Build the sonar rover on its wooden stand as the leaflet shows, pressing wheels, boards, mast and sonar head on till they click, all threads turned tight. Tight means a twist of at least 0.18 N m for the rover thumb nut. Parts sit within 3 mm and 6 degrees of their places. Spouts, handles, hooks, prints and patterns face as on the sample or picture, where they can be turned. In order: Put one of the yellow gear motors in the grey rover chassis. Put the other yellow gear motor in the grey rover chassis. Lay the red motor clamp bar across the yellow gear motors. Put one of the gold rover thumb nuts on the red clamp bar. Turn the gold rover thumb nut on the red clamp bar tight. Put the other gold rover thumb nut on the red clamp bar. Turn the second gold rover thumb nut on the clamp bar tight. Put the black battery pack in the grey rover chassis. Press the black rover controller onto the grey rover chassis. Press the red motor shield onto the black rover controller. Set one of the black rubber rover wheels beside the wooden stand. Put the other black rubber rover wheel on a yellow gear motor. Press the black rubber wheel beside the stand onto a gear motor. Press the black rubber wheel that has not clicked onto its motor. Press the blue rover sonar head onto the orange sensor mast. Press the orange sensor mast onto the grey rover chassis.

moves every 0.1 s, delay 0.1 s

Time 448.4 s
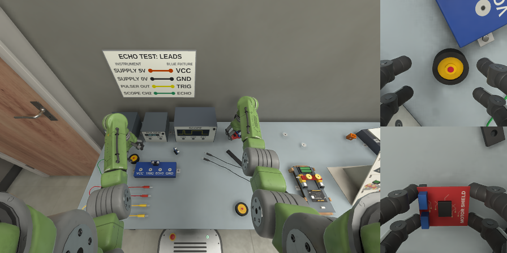C552 R571684379500600500404500472047t518469646i518532646m482532647r482469646e559615303 L423680347500600500450500414067t519542646i518459647m482458647r482542647e443619272 E500552

R511493498
hold
L499500499
R499499499500500499500
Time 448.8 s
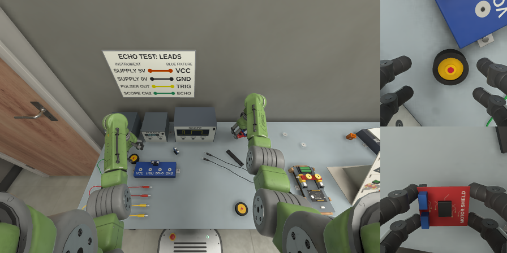C552 R575681379499600500404499472047t518469646i518532646m482532647r482469646e560615303 L423680347500600500450500414067t519542646i518459647m482458647r482542647e443619272 E500552

hold
hold
L495505498
L491512497
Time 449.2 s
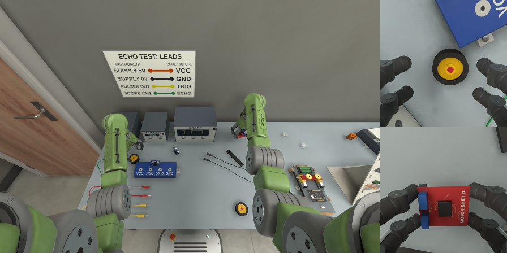C552 R575681379500600500404500472047t518469646i518532646m482532647r482469646e560615303 L423680347500600500450500414067t519542646i518459647m482458647r482542647e443619272 E500552

L490520497
L492524497
L495525498
L498522499
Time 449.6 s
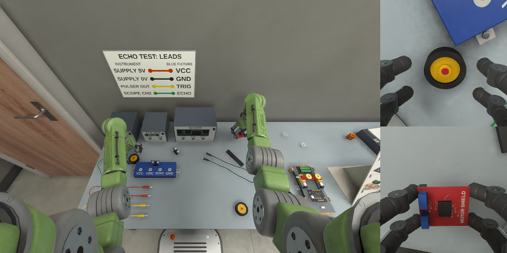C552 R575681379500600500404500472047t518469646i518532646m482532647r482469646e560615303 L419689346500600499450500414067t519542646i518459647m482458647r482542647e442622272 E500552

L500517499
L501511499
L501505499
hold
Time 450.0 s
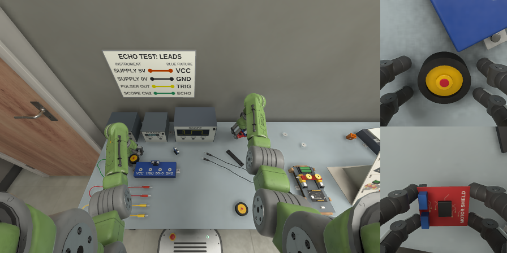C552 R575681379500600500404500472047t518469646i518532646m482532647r482469646e560615303 L419695346500600500450500414067t519542646i518459647m482458647r482542647e441624273 E500552

hold
Lt500495500i500505500m500505500r500495500
hold
Lt500495500i500505500m500505500r500495500
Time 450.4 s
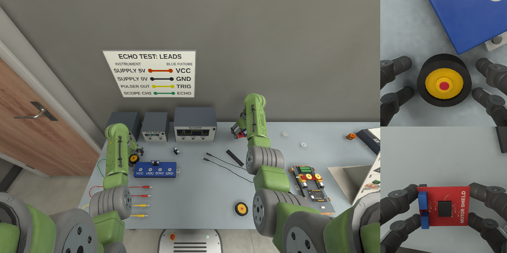C552 R575681379500600500404500472047t518469646i518532646m482532647r482469646e560615303 L419696346500600500450500414061t519538646i518461647m482461647r482539647e441624272 E500552

Lt500495500i500505500m500505500r500495500
Lt500495500i500505500m500505500r500495500
Lt500495500i500505500m500505500r500495500
Lt500495500i500505500m500505500r500495500
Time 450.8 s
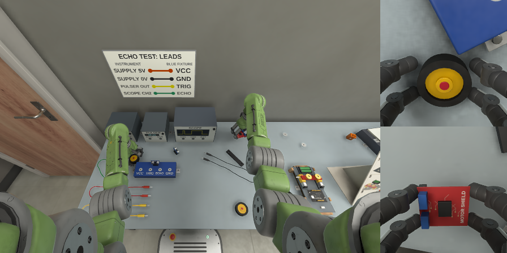C552 R575681379500600500404500472047t518469646i518532646m482532647r482469646e560615303 L419696346500600500450500414050t519532647i518466647m482466647r482534647e441624272 E500552

Lt500495500i500505500m500505500r500495500
Lt500495500i500506500m500505500r500494500
Lt500495500i500506500m500505500r500494500
Lt500499500i500506500m500501500r500498500
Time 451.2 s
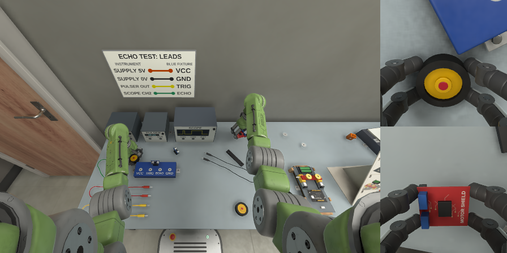C552 R575681379500600500404500472047t518469646i518532646m482532647r482469646e560615303 L419696346500600500450500414040t519527647i518471647m482470647r482529647e441624272 E500552

Lt500497499i500506498m500506498r500494498
Lt500491497i500513496m500514496r500486496
Lt500485495i500520493m500521493r500479493
Lr500479493
hold
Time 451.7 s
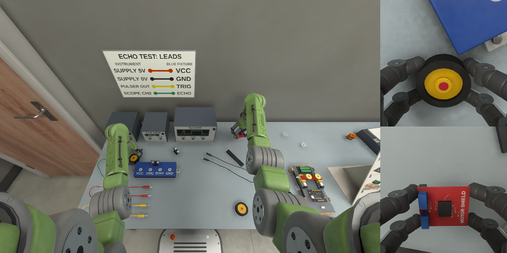C552 R575681379500600500404500472047t518469646i518532646m482532647r482469646e560615303 L419696346500600500450500414036t519526646i518473646m482473646r482527646e441624272 E500552

Li500519494
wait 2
R500494496500493500500 L500492499
R500489492500485500500 L500483499
R500484489500476501500 L500473499
R500482488500468501500 L500465499
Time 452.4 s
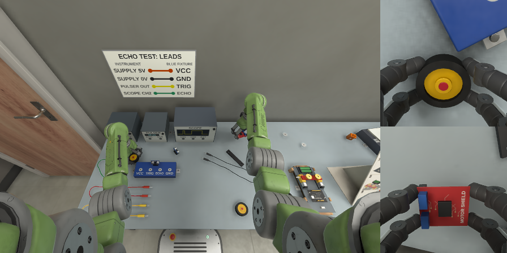C552 R575679377500600500409500459047t518469646i518532646m482532647r482469646e560616300 L419691346500600500450500414036t519526646i518473646m482473646r482527646e442622272 E500552

R500482489500463500500 L500457499
R500483489500462500500 L500453500
R500483489500462500500 L500460500
R500484489500462501500 L499471500
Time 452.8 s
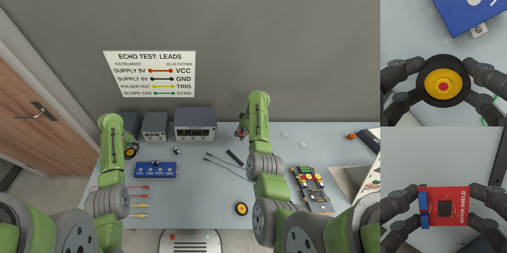C552 R575672373500600500441500420047t518469646i518532646m482532647r482469646e560617297 L419674346500600500450500414036t519526646i518473646m482473646r482527646e442615272 E500552

R500483489500463501500 L499485499
R500483489500466500500 L500494499
R500485490500473500500
R500487492500481500500
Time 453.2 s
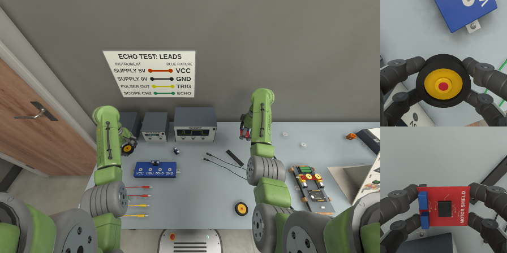C552 R575665369499600501487500401047t518469646i518532646m482532647r482469646e560618294 L419669346500600500450500414036t519526646i518473646m482473646r482527646e441614273 E500552

R500492494499490500500
hold
hold
hold
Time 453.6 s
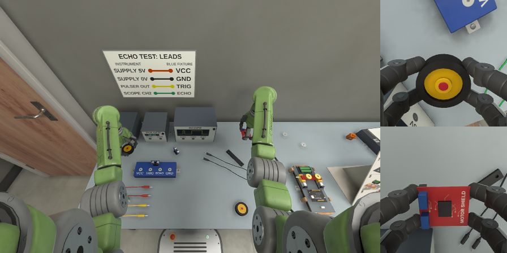C552 R575662368499600500500500400047t518469646i518532646m482532647r482469646e560617294 L419669346500600500450500414036t519526646i518473646m482473646r482527646e441614273 E500552

B499498500
B494493500
B488485500
B481476500
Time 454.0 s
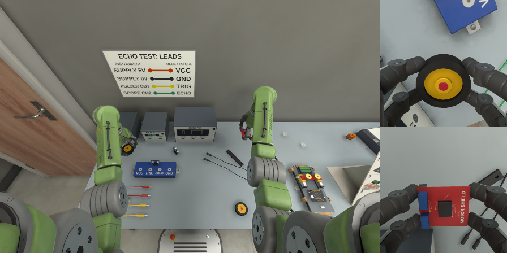C552 R575663367499600499500499400047t518469646i518532646m482532647r482469646e562617292 L420669346500600499450500414036t519526646i518473646m482473646r482527646e444613270 E500552

B475468500
B468461500
B464456499
B460451499
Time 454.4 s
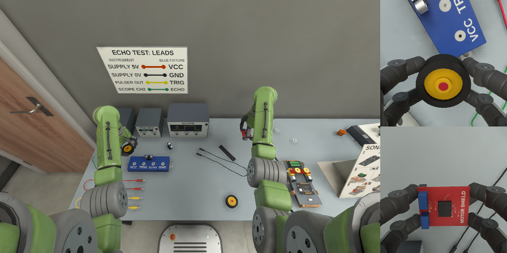C552 R575662367499600499500499400047t518469646i518532646m482532647r482469646e563617291 L420669346500600500450500414036t519526646i518473646m482473646r482527646e445613270 E500552

B458447500
B456445500
B455445500
B455445499
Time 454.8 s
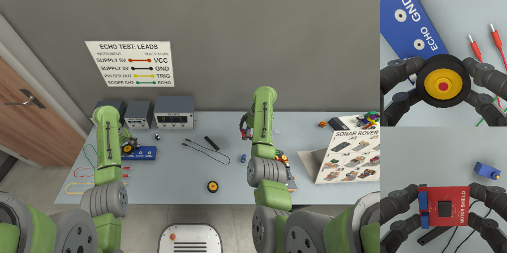C552 R575662368499600499500499400047t518469646i518532646m482532647r482469646e563617292 L419669346500600500450500414036t519526646i518473646m482473646r482527646e444614270 E500552

B457446499
B459448499
B462452500
B466458500
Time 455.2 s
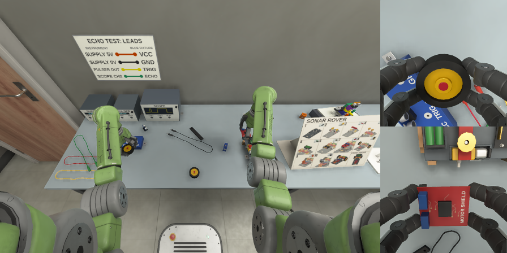C552 R574662368499600500500500400047t518469646i518532646m482532647r482469646e562617293 L419669347500600500450500414036t519526646i518473646m482473646r482527646e443614272 E500552

B471465500
B477472500
B484479500
B490487500
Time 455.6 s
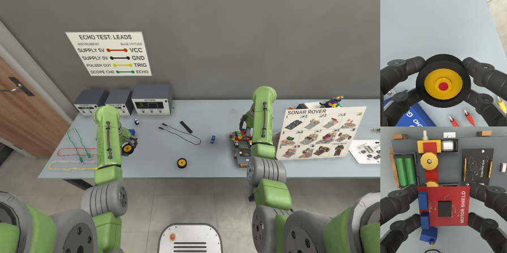C552 R574663368499600500500500400047t518469646i518532646m482532647r482469646e559617295 L418668347500600500450500414036t519526646i518473646m482473646r482527646e441614273 E500552

hold
hold
hold
hold
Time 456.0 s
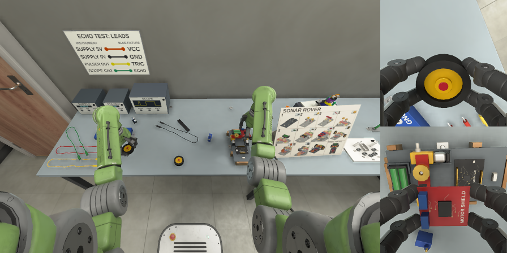C552 R574663368499600500500500400047t518469646i518532646m482532647r482469646e559617295 L418669347500600500450500414036t519526646i518473646m482473646r482527646e440614274 E500552

hold
hold
hold
hold
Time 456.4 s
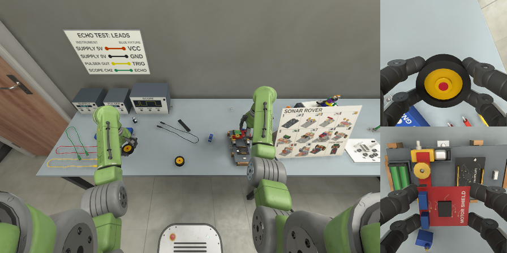C552 R575662368499600500500500400047t518469646i518532646m482532647r482469646e560617294 L419669346500600500450500414036t519526646i518473646m482473646r482527646e442614273 E500552

hold
hold
R499504492
R499510484
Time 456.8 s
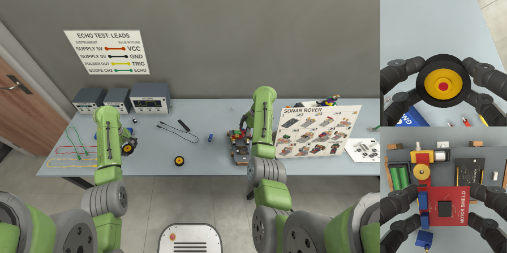C552 R575663368499600500500500400047t518469646i518532646m482532647r482469646e560618293 L419669346500600500450500414036t519526646i518473646m482473646r482527646e442614273 E500552

R500519475
R500523472
R500524477
R501518487
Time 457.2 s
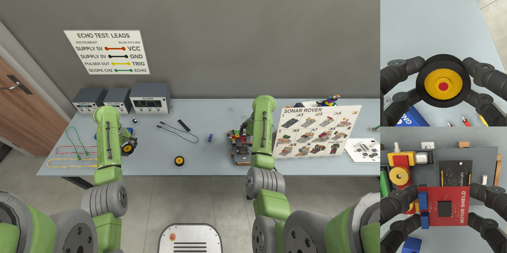C552 R574669360499600500500500400047t518469646i518532646m482532647r482469646e559623286 L419669346500600500450500414036t519526646i518473646m482473646r482527646e441614273 E500552

R501511495
hold
hold
hold
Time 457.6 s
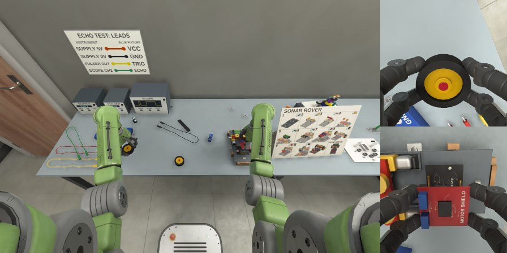C552 R575675356499600500500500400047t518469646i518532646m482532647r482469646e558627283 L419669346500600500450500414036t519526646i518473646m482473646r482527646e441614273 E500552

Li501520494m501519495r501480494
hold
R500502498501499499500
R499506498501499498500
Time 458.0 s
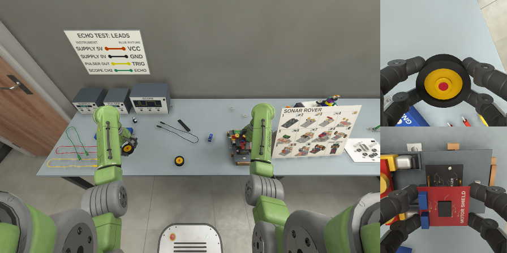C552 R575675356500600500500500400047t518469646i518532646m482532647r482469646e558627282 L419669347500600500450500414036t519526646i518474646m482473646r482527646e441614273 E500552

R499511497500499498500
R499515499
R500515499
R500512499
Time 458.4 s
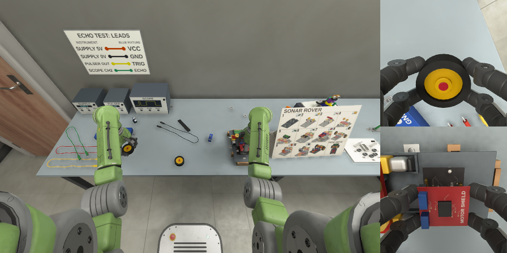C552 R575681356501600500501500400047t518469646i518532646m482532647r482469646e557629281 L419669347500600500450500414036t519526646i518474646m482473646r482527646e441614273 E500552

R500507499501500500500
hold
R500500499
hold
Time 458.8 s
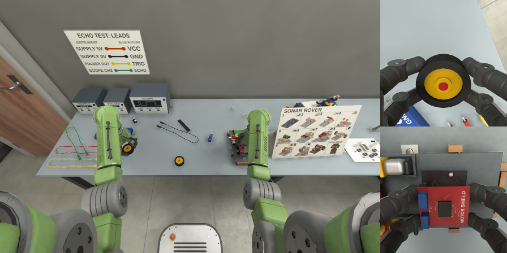C552 R575683356501600500501500400047t518469646i518532646m482532647r482469646e557630281 L419669347500600500450500414036t519526646i518474646m482473646r482527646e441614273 E500552

hold
R500501499
R500503499
R500504499500500501500
R500503499
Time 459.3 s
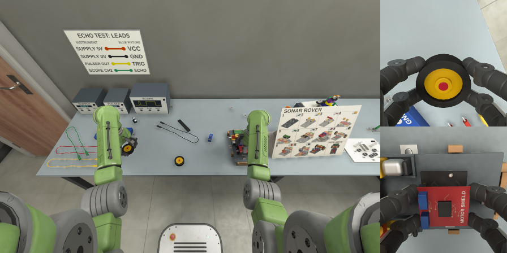C552 R574684356501600500501500400047t518469646i518532646m482532647r482469646e557630281 L419669347500600500450500414036t519526646i518474646m482473646r482527646e441614273 E500552

R500503499500500500500
R500504499
R500504499
R500504499
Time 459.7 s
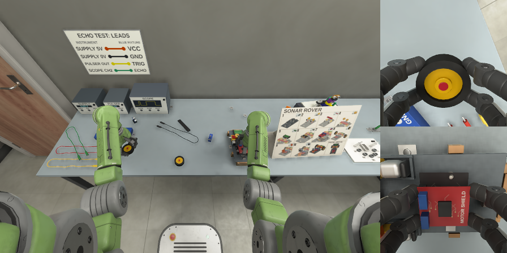C552 R575686356501600500501500400047t518469646i518532646m482532647r482469646e557631281 L419669347500600500450500414036t519526646i518474646m482473646r482527646e441614273 E500552

hold
R500502499
Li501520494m501519495r501480494
Li501520494m501519495r501480494
Rt500507499i500489498m500490498r500509499 Li501520494m501519495r501480494
Rt500502500i500496500m500496500r500503500 Lt499487496i501520494m501519495r501480494
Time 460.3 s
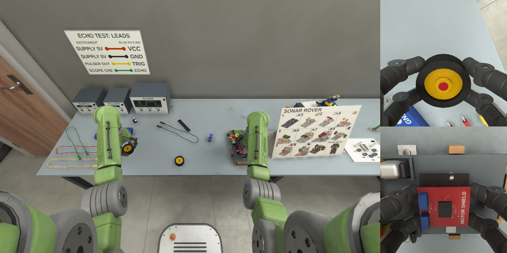C552 R575686356501600500501500400048t518469646i518533646m482532646r482468646e558631281 L419669347500600500450500414036t519526646i518474646m482473646r482527646e442614273 E500552

Rt500499500i500501500m500501500r500499500 Li501520494m501519495r501480494
Rt500499500i500501500m500501500r500499500 Li501520494m501519495r501480494
Rt500498500i500502500m500502500r500498500 Li501520494m501519495r501480494
Rt500498500i500502500m500502500r500498500 Li501520494m501519495r501480494
Rt500494500i500506500m500505500r500495500 Li501520494m501519494r501480494
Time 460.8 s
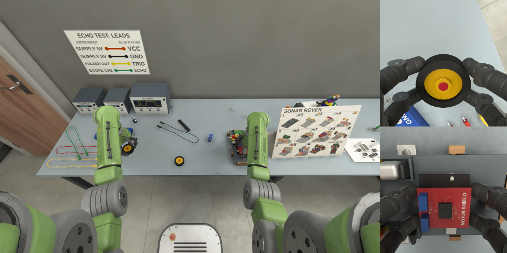C552 R575687356501600500501500400052t518467647i518535647m482534647r482466646e557631281 L419669347500600500450500414036t518526646i518474646m482472646r482527646e441614273 E500552

Ri500504500r500495500 Li501520494m501519494r501480494
Li501520494m501519494r501480494
Li501520494m501519495r501480494
R500498499t500499500 Li501520494m501519495r501480494
R500494499 Li501520494m501519495r501480494
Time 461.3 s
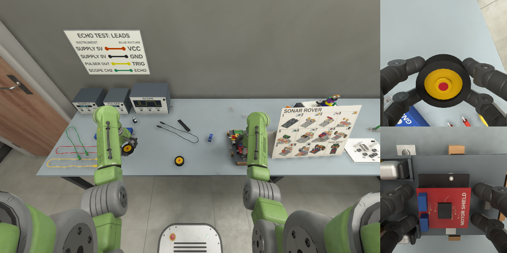C552 R575687356501600500501500400061t518462646i518539647m482538647r482462646e557631281 L419669347500600500450500414036t518526646i518474646m482473646r482527646e441614273 E500552

R500489499 Li501520494m501519494r501480494
R500486499 Li501520494m501519494r501480494
R500485499 Li501520494m501519494r501480494
R500487499
